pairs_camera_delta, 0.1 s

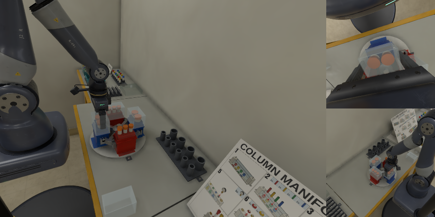R -277 48 695, -15 85 50, -51 -50 70, 93. Base. Camera 1363, 15 -85 -50

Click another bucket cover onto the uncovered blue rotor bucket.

position x=+0 y=+2 z=+1 rotation rx=+0.1 ry=+0.0 rz=+0.0 grip=-9 | base forward=+0 left=+0 turn_left=+0.0
